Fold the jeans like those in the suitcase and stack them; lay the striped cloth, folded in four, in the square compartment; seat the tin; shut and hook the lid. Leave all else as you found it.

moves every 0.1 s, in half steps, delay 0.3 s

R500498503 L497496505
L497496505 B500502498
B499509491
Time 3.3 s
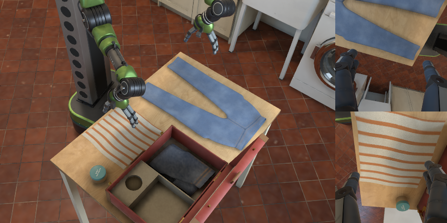C552 R460800477500600500589500455126t500425646i512574647m488574647e436723544 L547767558500600500411500545126t500575645i512426647m488426647e513687617

B499518482
B498527472
B498535464
R499494508 B498543456
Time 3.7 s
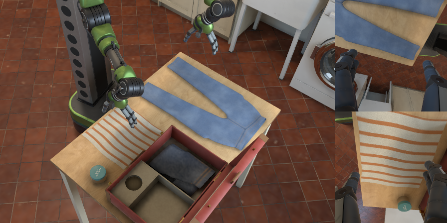C552 R458800478500600501588500453126t500425646i512574647m488574647e436723545 L547768558500600501412500547126t500575645i512426647m488426647e514687618

B498550450
B498556443
B498560437
B499564433
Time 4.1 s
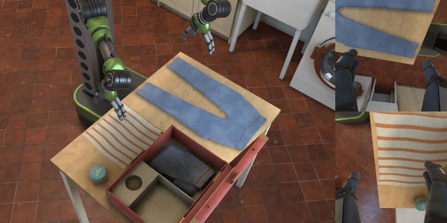C552 R446800491500600500582500443126t500425646i512574647m488574647e432723558 L543767559500600500418500557126t500575645i512426647m488426647e517687622

B499568431
B499570428
B498571427
B498570428
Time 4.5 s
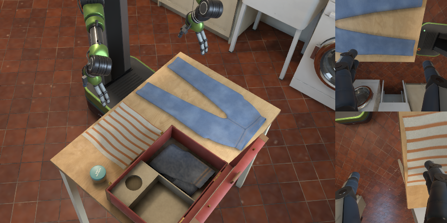C552 R429800512500600500570500429126t500425646i512574647m488574647e427723580 L537767561500600500430500571126t500575645i512426647m488426647e523687627

B498568430
B499565432
B499562436
B498557442
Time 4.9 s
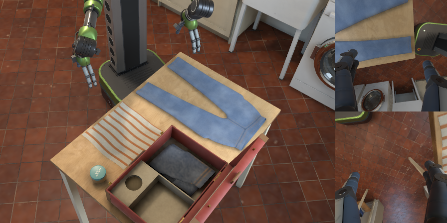C552 R415800541500600500553500415126t500425646i512574647m488574647e428723607 L531767565500600500447500585126t500575645i512426647m488426647e531687632

B498551448
B498544454
B498537462
B498529471
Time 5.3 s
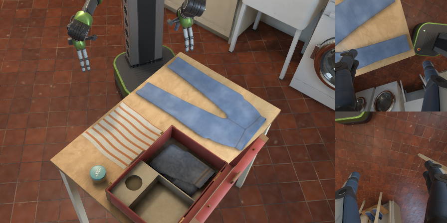C552 R408800567500600500537500407126t500425646i512574647m488574647e433723630 L527767569500600500464500593126t500575645i512426647m488426647e539686635

B499520479
B500510488
hold
hold
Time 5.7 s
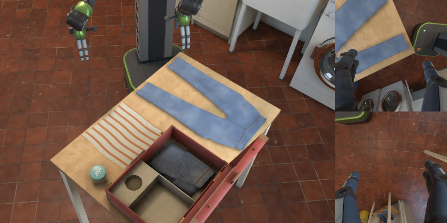C552 R406799582500600500526500404126t500425646i512574647m488574647e439723643 L525767572500600500474500596126t500575645i512426647m488426647e545686636

hold
hold
hold
hold
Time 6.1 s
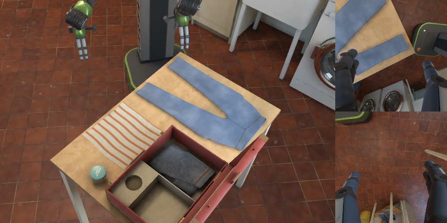C552 R405800583500600500525500403126t500425646i512574647m488574647e439723645 L524767572500600500475500597126t500575645i512426647m488426647e546686636

hold
hold
hold
hold
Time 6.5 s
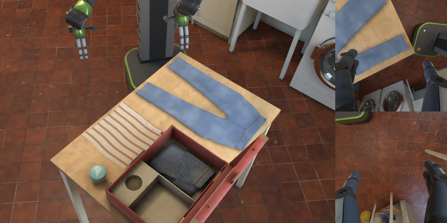C552 R406800584500600500525500403126t500425646i512574647m488574647e440723646 L524767572500600500475500597126t500575645i512426647m488426647e546687636

hold
hold
hold
B500501499
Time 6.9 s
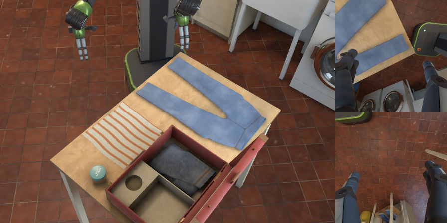C552 R406800584500600500525500403126t500425646i512574647m488574647e439723646 L524767572500600500475500597126t500575645i512426647m488426647e546687636

B502506494
B504514486
B506523477
B508531470
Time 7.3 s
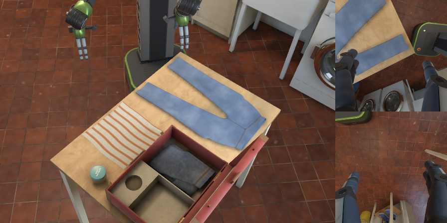C552 R406800584500600500525500403126t500425646i512574647m488574647e440723646 L524767572500600500475500597126t500575645i512426647m488426647e546687636

B510538463
B512544457
B515550450
B517555445
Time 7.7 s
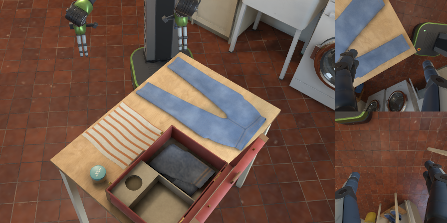C552 R406800591500600500518500402126t500425646i512574647m488574647e444723650 L523767570500600500483500598126t500575645i512426647m488426647e550687634

B518559440
B519562437
B520565434
B521568432
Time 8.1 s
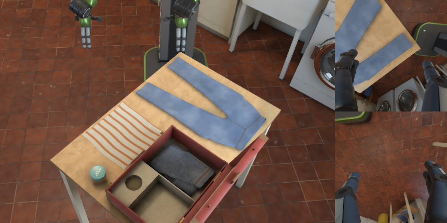C552 R411800607500600500502500400126t500425646i512574647m488574647e456723658 L523767568500600500498500600126t500575645i512426647m488426647e558687627

B521569431
B521568432
B521567433
B520565434
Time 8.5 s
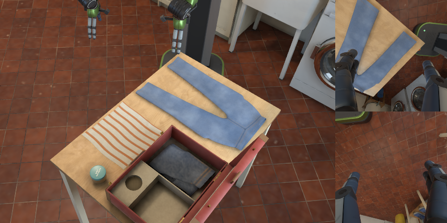C552 R419800625500600500482500402126t500425646i512574647m488574647e474723666 L522767565500600500518500598126t500575645i512426647m488426647e567687616

B519562437
B518558441
B516554446
B514549451
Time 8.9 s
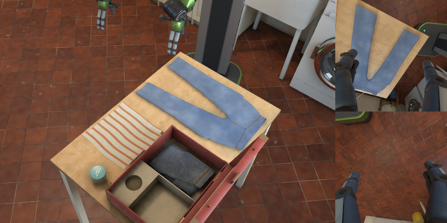C552 R432800641500600500463500407126t500425646i512574647m488574647e493723671 L520767562500600500537500593126t500575645i512426647m488426647e575686602

B512543457
B510536464
B508528472
B506521479
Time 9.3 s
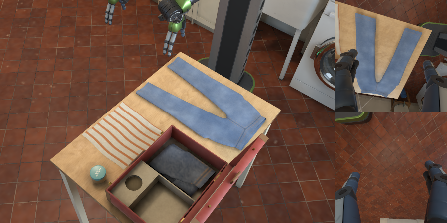C552 R443800652500600500449500414126t500425646i512574647m488574647e509723672 L518767560500600500551500586126t500575645i512426647m488426647e579686591

B503513487
B501506494
hold
hold
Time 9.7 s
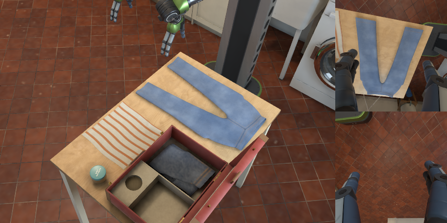C552 R450800657500600500442500418126t500425646i512574647m488574647e518723671 L517767559500600500558500581126t500575645i512426647m488426647e580687584

hold
hold
hold
hold
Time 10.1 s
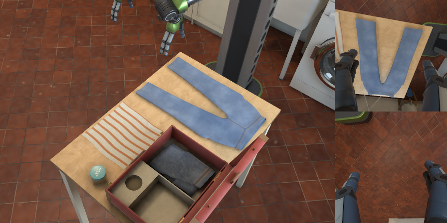C552 R450800658500600500442500419126t500425646i512574647m488574647e519723671 L516767559500600500558500581126t500575645i512426647m488426647e580687584

hold
hold
hold
R499494486494494505500t500502501i500498501m500498501 L499506483491494507500t500497501i500502501m500502501
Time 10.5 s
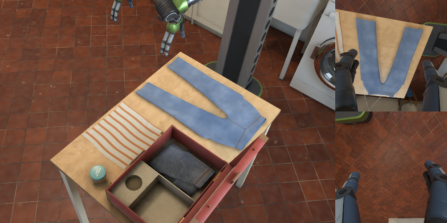C552 R450800657500600500442500419126t500425646i512574647m488574647e519723671 L517767559500600500558500581126t500575645i512426647m488426647e580687583

R496490470490488510500t500507503i500495502m500495502 L496516463482486517500t500493503i500505502m500505502
R496486457487480513500t500502500i500499500m500499500 L492524445475480523500t500498501i500501501m500501501
R497484451486476514500t500507502i500495501m500495501 L495526440474476526500t500493502i500505502m500505502
R496482444488472514500t500499498i500500499m500500499 L499524437477472526500t500501498i500501499m500501499
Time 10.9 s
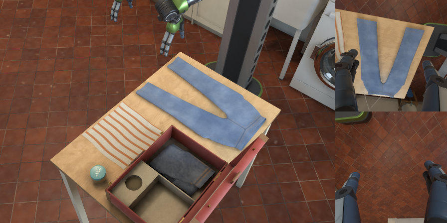C552 R450800656499600499443498418126t500426646i512573647m488573647e520723671 L516768558499600498557503582126t500574646i512427647m488427647e580687583

R498482440490468513500t500501499i500498499m500498499 L507522438483468524500t500500498i500502499m500502499
R502482435495462509500t500500498i500498499m500498499 L517518441491464517500t500500498
R504480435499458508500t500503499i500497499m500497499 L528516445498460514500t500497499i500502499m500502499
R509480434502456506500t500503499i500497499m500497499 L536514449504456512500t500496499i500503499m500503499
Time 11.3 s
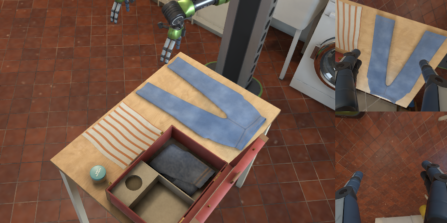C552 R449797648492599491455489412121t500431647i512569648m488569648e524725670 L514772548487598484544520587121t500569647i512431648m488431648e587697584

R514480435505454506500t500504500i500496500m500496500 L543512451506454511500t500495500i500503500m500503500
R517480438505454506500i500499500m500499500 L544510452509454511500t500496500i500504500m500504500
R520478438505452506500t500508501i500494501m500494501 L547508453509454511500t500495500i500504500m500504500
R521480440504452505500t500503500i500497500m500497500 L548506454509454511500i500504500m500504500
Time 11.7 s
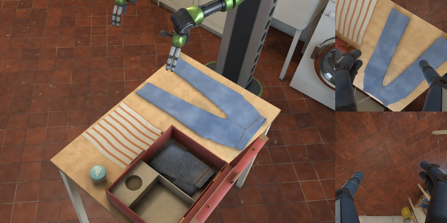C552 R449795638491599489477487404114t500434645i512565647m488565647e526725667 L518775538483596480522524595115t500566645i512434647m488434647e593702582

R524482440504452505500t500504501i500496501m500496501 L549506456507454509500t500496500i500504500m500504500
R525482442504452505500t500512501i500490501m500490501 L551506454507454509500i500504500m500504500
R525482442507452505500t500503499i500497499m500497499 L551506454507452509500t500496500i500504500m500504500
R525482442507452505500t500501499i500498499m500498499 L552506453509452511500t500497500i500504500m500504500
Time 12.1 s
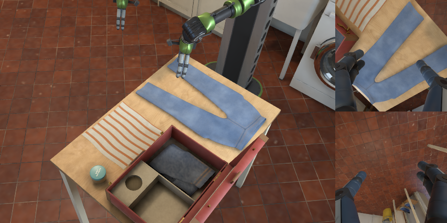C552 R451792627491599489503489401104t500439646i512560647m488560647e529726664 L525777531483597480496520598105t500560645i512438647m488438647e600707579

R525482439505450506500t500502500i500499500m500499500 L552504453509452511500t500493501i500504501m500504501
R527482440504450505500t500511500i500492500m500492500 L552504453509452511500t500485501i500510501m500510501
R527482440504448505500t500500499i500501500m500501500 L552502453509450511500t500497500i500504500m500504500
R525482439505448503500t500504500i500496500m500496500 L552502453509450508500i500502499m500502499
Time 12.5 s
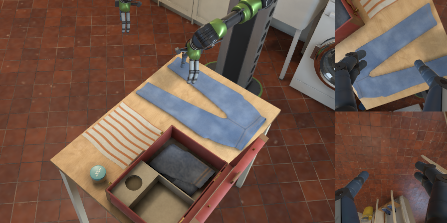C552 R455789618491599490530493405094t500444646i512556647m488556647e532726662 L532778523484597480469514594096t500557645i512443647m488443647e608711578

R527484438505448503500t500499500 L551500454509450508500t500498499i500501499m500501499
R526484436505450503500t500504500i500498500m500498500 L551500454509450508500t500492500i500504500m500504500
R526484436504450505500t500501500i500499500m500499500 L549500456509450511500t500500499i500500499m500500499
R524484434504448505500t500502500i500498500m500498500 L548498454507450509500t500498500i500504500m500504500
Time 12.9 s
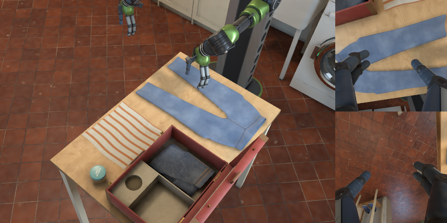C552 R459787608492599490556496417085t500450646i512552647m488552647e535727660 L540779515484597481444507582085t500551646i512449647m488449647e614714577

R524484434504448505500t500508500i500493500m500493500 L548498454509450508500t500501500
R524484434505448503500t500502500i500496500m500496500 L548498454509450508500t500496500i500502500m500502500
R524484434505448503500t500502500i500499500m500499500 L547498453509450508500t500498500i500503500m500503500
R524486434505448503500t500509499i500493500m500493500 L546498455511450507500t500496500
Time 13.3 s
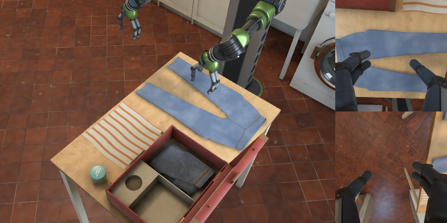C552 R462785597493599491577500436080t500452646i512549647m488549647e537726657 L548779508485597481423500564078t500547645i512452647m488452647e620717577

R524486437505450503500t500501500i500500499m500500499 L546498455511450507500t500492500i500507500m500507500
R526486436504450502500t500506499i500495499m500495499 L545498457509450505500t500499500i500501500m500501500
R524486437504450502500t500499500i500497500m500497500 L545496457511450504500t500494500i500505500m500505500
R524486437504450502500t500503500i500497500m500497500 L543496458511450504500t500501500i500502500m500502500
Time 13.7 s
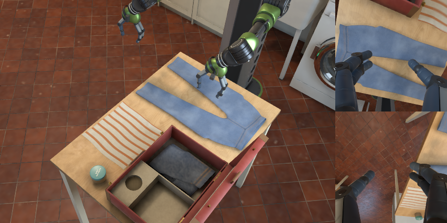C552 R466782587493600493592503461067t500460646i512543647m488543647e538726654 L555779500486598483409494540071t500543645i512455647m488455647e624718576

R523486439504450502500t500500501i500497500m500497500 L543496458510450503500t500499500i500504500m500504500
R524488437504452502500t500503500 L543496458510452503500t500498500i500502500m500502500
R523488439503452500500t500501500i500497500m500497500 L542494459510452503500t500493499i500504500m500504500
R524488440503452500500t500503499 L542494459510452503500t500499500i500501500m500501500
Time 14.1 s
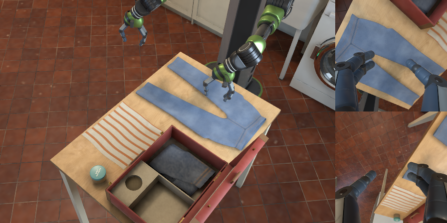C552 R470780576494600494599505488062t500461645i512540647m488540647e539724650 L562778492488598486401489513063t500539646i512459647m488459647e627718575

R524488440504452499500t500507499i500495500m500495500 L541494462510454500500t500495499i500505499m500505499
R524488440504454499500t500501500i500499500m500499500 L540494463510454500500t500501501i500503500m500503500
R522488441504454499500t500505500i500495500m500495500 L538492462509454498500t500497500
R524490443503454500500t500499500i500498500m500498500 L537492463509454498500t500500501i500502500m500502500
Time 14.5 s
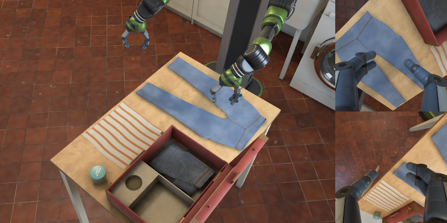C552 R473779566496600495599505515057t500464645i512538647m488538647e538722646 L568778486490599489402488485056t500536645i512462647m488462647e629718573

R524488443503454500500t500503500i500497500m500497500 L537492463509456498500t500496500i500502500m500502500
R522490444502456499500t500499500i500498500m500498500 L537492466509456498500t500499500i500503500m500503500
R522488444503456498500t500503500i500497500m500497500 L538490464508456497500t500496499i500503500m500503500
R522490444503456498500t500501500i500497500m500497500 L537490466509456495500t500499500i500503500m500503500
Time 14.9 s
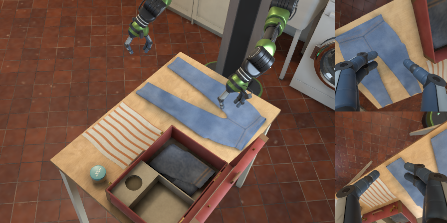C552 R477777556497600497592504540050t500467645i512534647m488534647e538719641 L575777479493599492409491460051t500534646i512465646m488465646e630716570

R522490444502456499500t500504500 L535490467508456494500t500496500
R523492446502456499500t500501500i500497500m500497500 L535488467508456494500t500492498i500506499m500506499
R523492449502458499500t500504499i500496499m500496499 L532490469506458495500t500499500i500501500m500501500
R517492463502470499500t500499500i500499500m500499500 L524490478505470496500t500502500i500501500m500501500
